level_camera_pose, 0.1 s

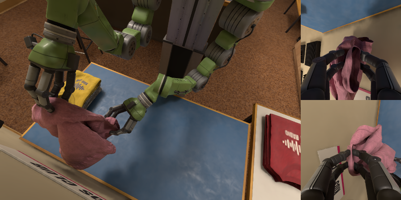R -226 328 188, -28 72 -63, 30 69 66, 0, tips 18 -6 148, 18 10 147, -18 6 147, -18 -11 148. L -113 556 217, -74 43 -51, 56 0 -83, 28, tips 19 21 147, 18 -24 146, -18 -24 146, -18 23 147. Base. Camera 1615, 5 85 53, 100 -6 0
R443582297472572437530569566000t500500500i500500500m500500500r500500500 L472639304426543449556500417028t500500500i500500500m500500500r500500500 B500500500

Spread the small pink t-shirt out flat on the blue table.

Rt500530481i500459472m500461472r500539473 L472639304426543449556500417019t500494500i500505500m500504500r500494500
